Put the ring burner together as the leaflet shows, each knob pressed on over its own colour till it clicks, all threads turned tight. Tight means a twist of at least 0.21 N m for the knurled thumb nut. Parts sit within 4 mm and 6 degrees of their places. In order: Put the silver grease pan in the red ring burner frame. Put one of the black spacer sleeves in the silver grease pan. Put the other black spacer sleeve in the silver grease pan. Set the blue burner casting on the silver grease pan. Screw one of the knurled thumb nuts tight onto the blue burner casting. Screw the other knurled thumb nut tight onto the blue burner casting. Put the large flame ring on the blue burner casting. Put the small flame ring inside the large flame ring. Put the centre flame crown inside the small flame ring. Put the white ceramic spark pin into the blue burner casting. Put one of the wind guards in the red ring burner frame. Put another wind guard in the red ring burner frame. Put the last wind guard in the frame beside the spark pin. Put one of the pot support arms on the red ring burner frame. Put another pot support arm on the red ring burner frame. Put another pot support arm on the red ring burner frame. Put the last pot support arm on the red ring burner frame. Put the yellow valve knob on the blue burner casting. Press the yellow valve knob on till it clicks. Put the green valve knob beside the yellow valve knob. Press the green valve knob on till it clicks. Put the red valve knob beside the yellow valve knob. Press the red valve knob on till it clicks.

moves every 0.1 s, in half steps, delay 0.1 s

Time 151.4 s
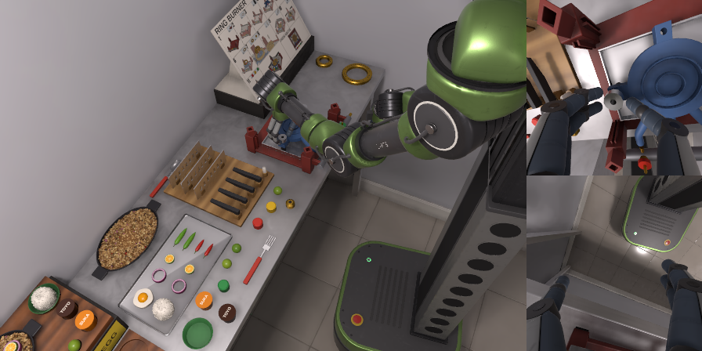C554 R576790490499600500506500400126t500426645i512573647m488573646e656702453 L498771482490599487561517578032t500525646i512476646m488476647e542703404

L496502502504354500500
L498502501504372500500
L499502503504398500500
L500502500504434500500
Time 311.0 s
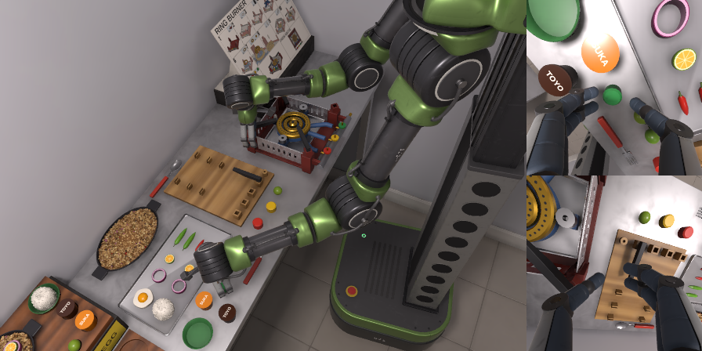C554 R473760467500599485482486403026t500478645i512521647m488521646e554704481 L452783363502600496453505588043t500531645i512470647m488470647e540713379

R486584428501546502500
R495574461500528500500
R499554483
R502530495
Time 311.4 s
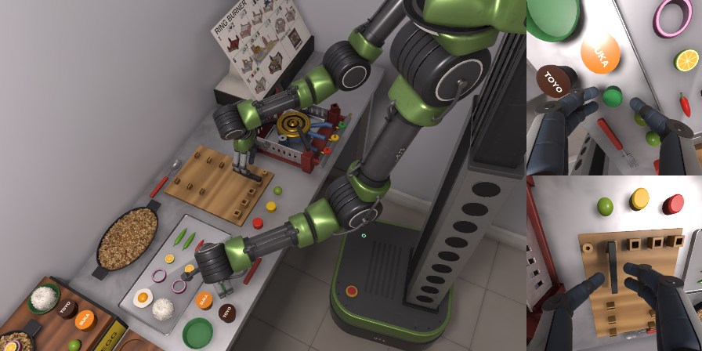C554 R470773453496599487455487412026t500478645i512521647m488521646e544695474 L452784363502600496453505588043t500531645i512470647m488470647e540713379

hold
hold
hold
hold
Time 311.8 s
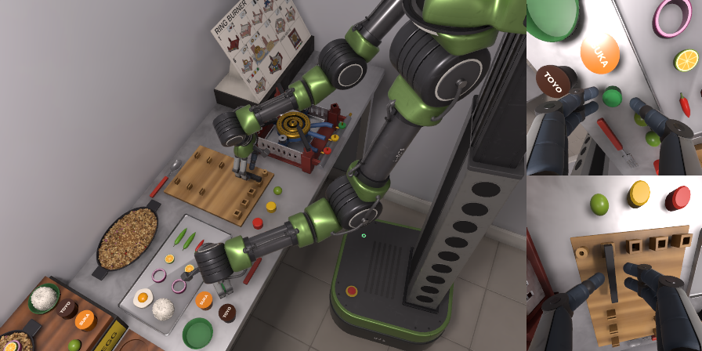C554 R470777452495599487453486413026t500478645i512521647m488521646e542693473 L452784363502600496453505588043t500531645i512470647m488470647e540713379

R509506501499500498500
R513512501
R513516501
R512516502497500499500
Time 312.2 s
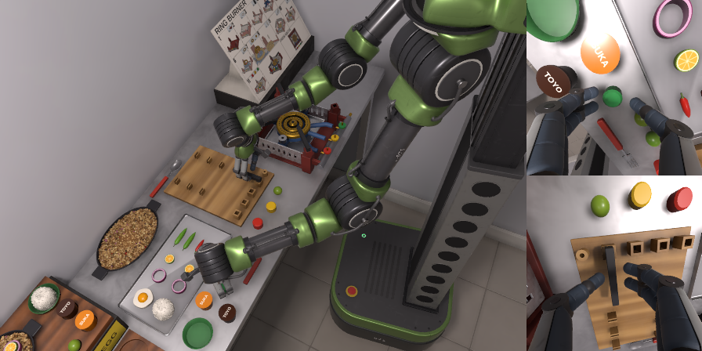C554 R471778452496599487453487413026t500478645i512521647m488521646e542693473 L452784363502600496453505588043t500531645i512470647m488470647e540713379

R507510501
hold
hold
hold
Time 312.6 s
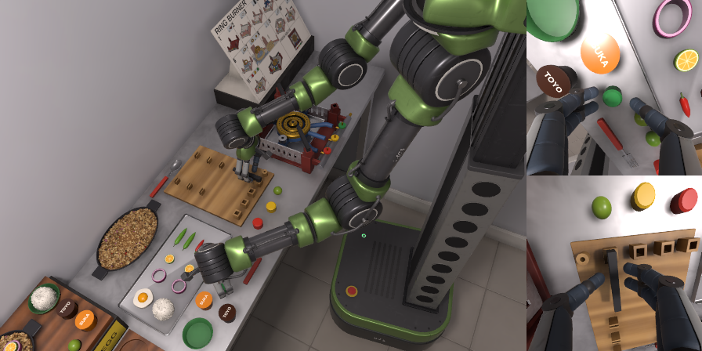C554 R471780452497599486453486413026t500478645i512521647m488521646e542693473 L452784363502600496453505588043t500531645i512470647m488470647e540713379

R503500501t500503501i500495500m500496500
R503502501t500504501i500494500m500495500
R503506501
R503506501t500505500i500494500m500495500
R503504501t500506500i500494500m500495500
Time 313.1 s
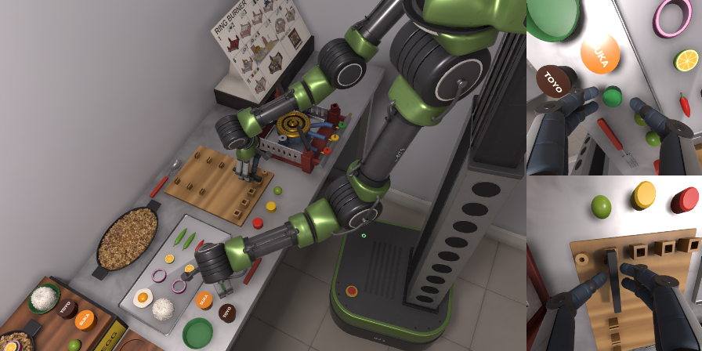C554 R471781452497599486453486413016t500482646i512515647m488516646e541692472 L452784363502600496453505588043t500531645i512470647m488470647e540713379

Rt500506500i500494500m500495500
Rt500506500i500494500m500495500
Rt500501499i500499499m500495500
Rt500507497i500494497m500496498
Rt500519491i500485493m500487494
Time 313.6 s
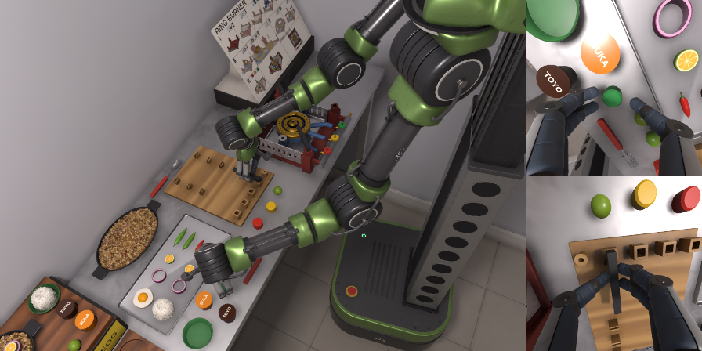C554 R471781452497599486453486413009t500486647i512512648m488512647e541692472 L452784363502600496453505588043t500531645i512470647m488470647e540713379

Rt500529484i500477489m500480490
R503496503t500530481i500475487m500477488
R503484501t500529482i500475487
R503466503500498500500t500528483
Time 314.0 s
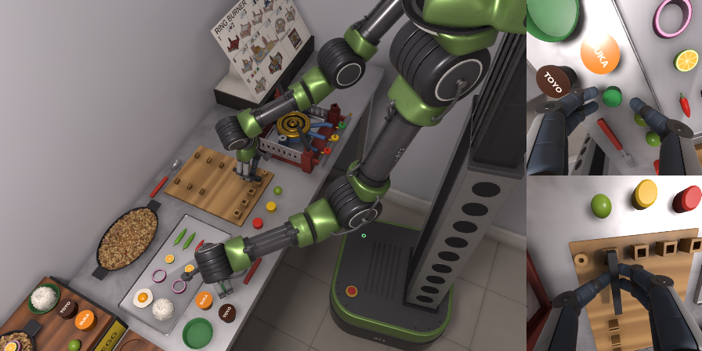C554 R471781452497599486453486413005t500489645i512511647m488512646e541692472 L452784363502600496453505588043t500531645i512470647m488470647e540713379

R503432507501496502500
R507404521500490506500
R516398554498478512500
R532412593500466515500
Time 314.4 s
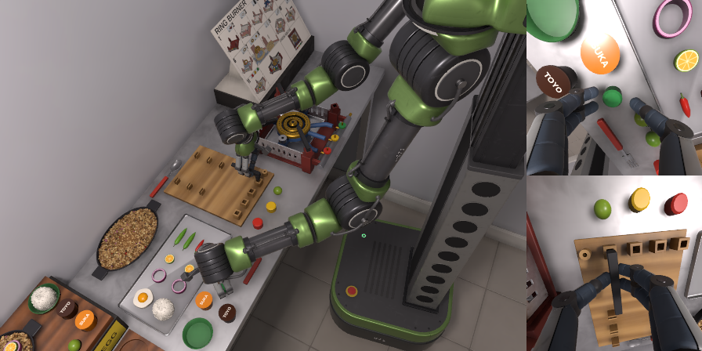C554 R471771453495599486456485411005t500489644i512511647m488512646e548699476 L452784363502600496453505588043t500531645i512470647m488470647e540713379

R555432624501458513500
R579446639506456508500
R601456636507458501500
R618460624508460499500
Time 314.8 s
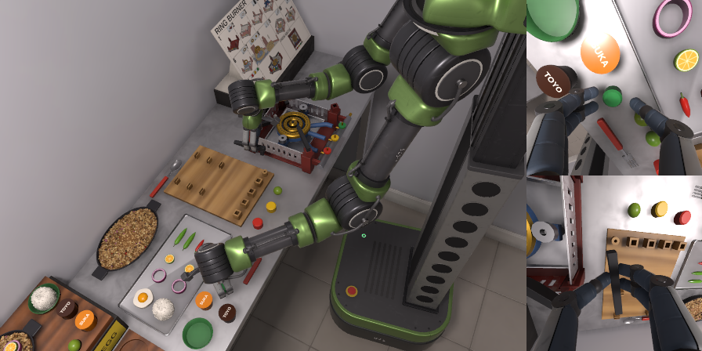C554 R479760472492599485477483404005t500489644i512511647m488512646e565711486 L452784363502600496453505588043t500531645i512470647m488470647e540713379

R633464612507464495500
R642464599506464493500
R651466589504464494500
R655466583502462495500
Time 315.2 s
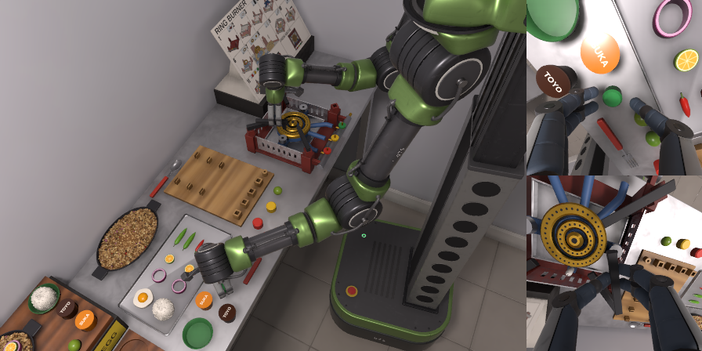C554 R499755489497599487497486401005t500489644i512511647m488512646e586717493 L452784363502600496453505588043t500531645i512470647m488470647e540713379

R659466582501460497500
R656470579502460499500
R638498569500462500500
R612528556501470502500t500527484m500476487
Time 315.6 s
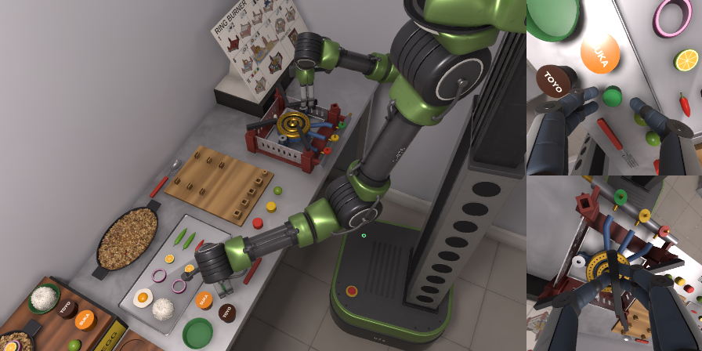C554 R521750501501599487515487402005t500489644i512511647m488512646e605719495 L452784363502600496453505588043t500531645i512470647m488470647e540713379

R573542535500480500500
R538538519
R516524507
R505514502
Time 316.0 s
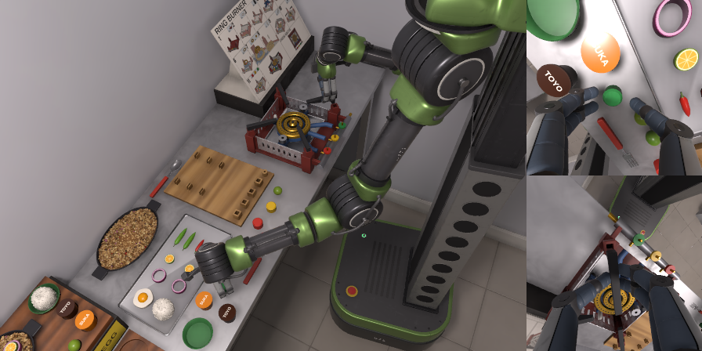C554 R535755508503599487528486405005t500489644i512511647m488511646e622716494 L453784363502600496453505588043t500531645i512470647m488470647e540713379

hold
hold
hold
hold
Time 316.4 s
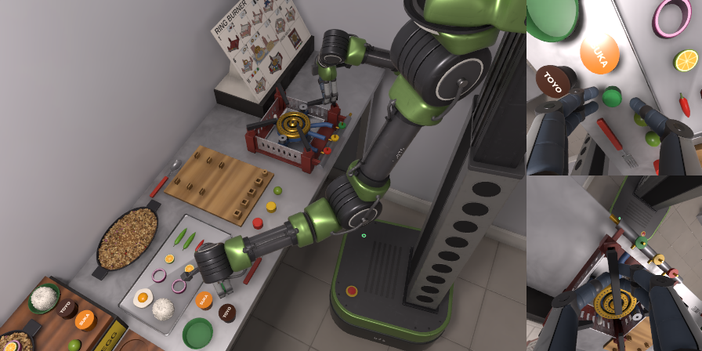C554 R535757508503599487529487405005t500489644i512511647m488511646e623716494 L452784363502600496453505588043t500531645i512470647m488470647e540713379

hold
hold
R499496498498500494500
R501494497495500489500
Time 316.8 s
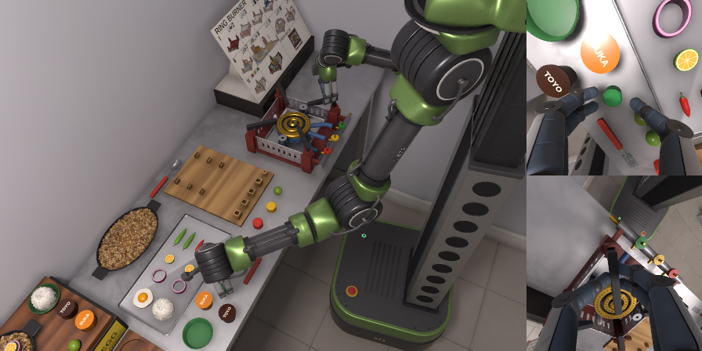C554 R535757508504599487529486405005t500489644i512511647m488511646e623716494 L452784363502600496453505588043t500531645i512470647m488470647e540713379

R501496497495500487500
R501502497
R502508499498500494500
R502514499
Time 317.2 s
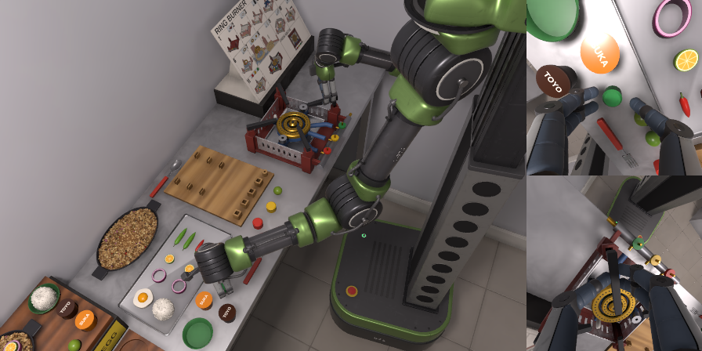C554 R535757508509598485528483406005t500489644i512511647m488511646e620717494 L452784363502600496453505588043t500531645i512470647m488470647e540713379

R503516501
R503514501
hold
hold
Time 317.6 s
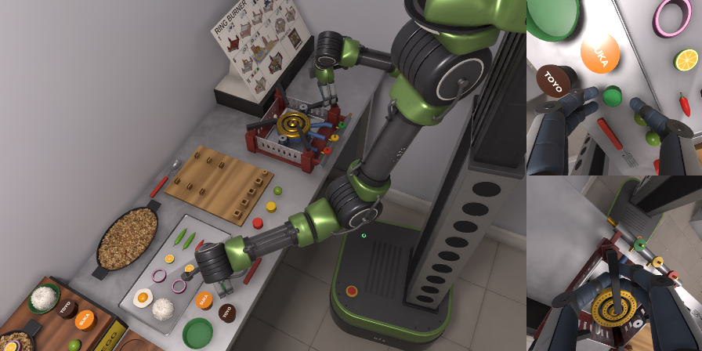C554 R535759508510598484528482406005t500489644i512511647m488511646e619717494 L452784363502600496453505588043t500531645i512470647m488470647e540713379

Rt500526485i500474486
R500500500
hold
hold
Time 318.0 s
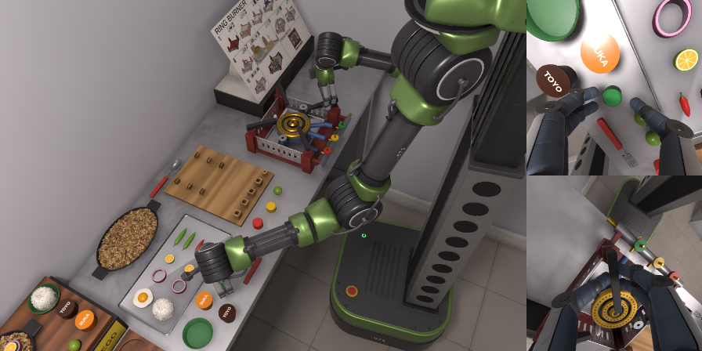C554 R535760508510598484528482406005t500489645i512511646m488511646e619717494 L452784363502600496453505588043t500531645i512470647m488470647e540713379

R500492500
R500484500
R500478500
R502478499
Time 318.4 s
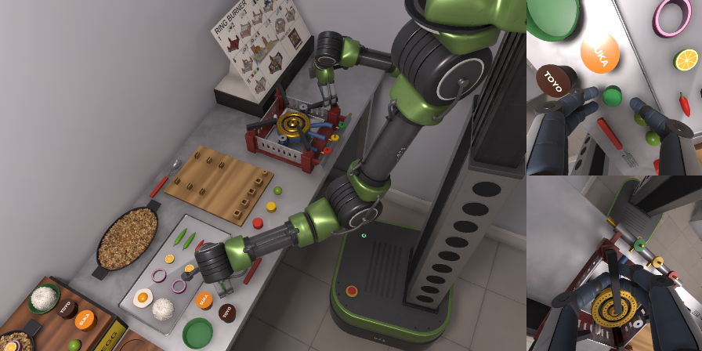C554 R535758508510598484528482406005t500488645i512511646m488511646e619717494 L452784363502600496453505588043t500531645i512470647m488470647e540713379

R502484499
hold
R503494501
hold
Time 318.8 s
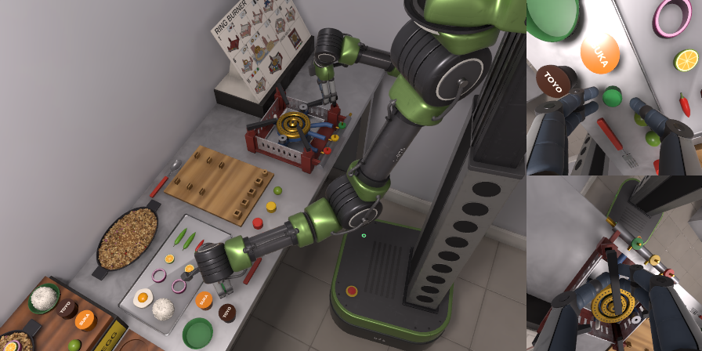C554 R535756507510598484528482406005t500488645i512511646m488511646e619717494 L452784363502600496453505588043t500531645i512470647m488470647e540713379

hold
hold
R507500501501502508500i500475487m500475486
R512500502502502514500
R513502501502502516500
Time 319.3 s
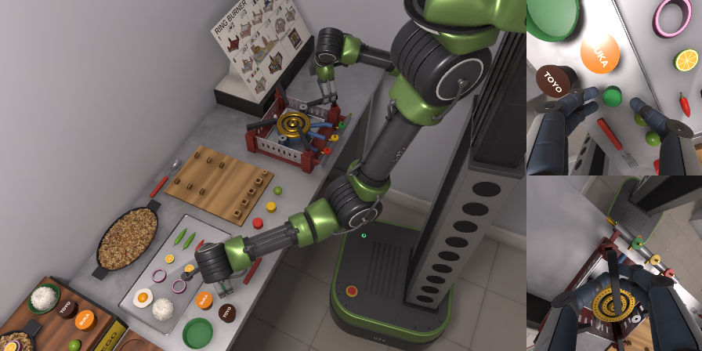C554 R535756508507599485528483405005t500488645i512511646m488511646e621717494 L452784363502600496453505588043t500531645i512470647m488470647e540713379

R511504500501502513500
R506510500501502508500
R504516500
R503518501
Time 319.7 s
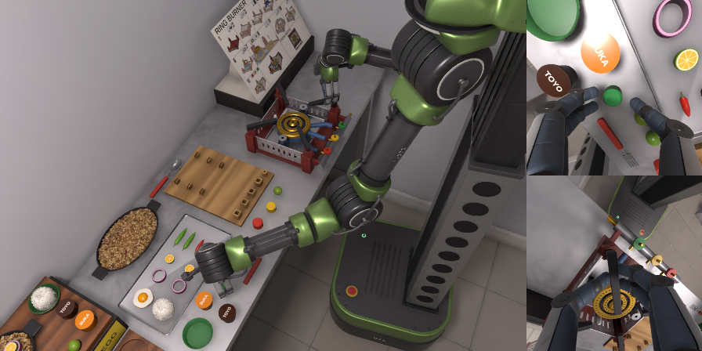C554 R536758508501599485528486405005t500488645i512511646m488511646e625716494 L453784363502600496453505588043t500531645i512470647m488470647e540713379

R503514501
R503508501
hold
hold
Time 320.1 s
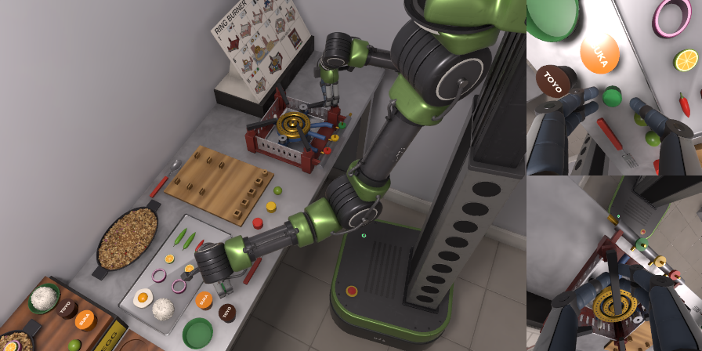C554 R536760508501599486528486405005t500488645i512511646m488511646e626716493 L452784363502600496453505588043t500531645i512470647m488470647e540713379

hold
R500508500501498497500
R500516500500498496500
R500518500500498494500
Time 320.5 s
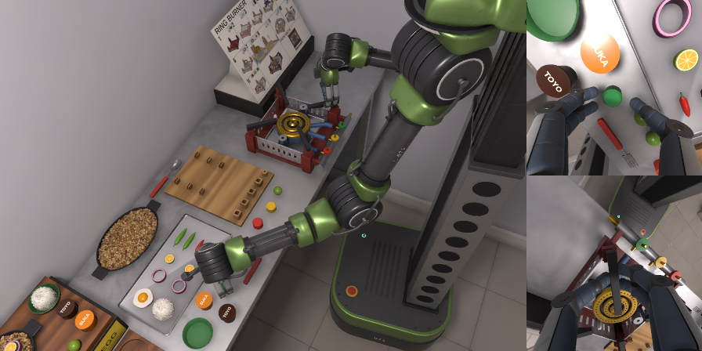C554 R536761508502599486528486405005t500488645i512511646m488511646e626716493 L452784363502600496453505588043t500531645i512470647m488470647e540713379

R503514501
R503508501
hold
hold
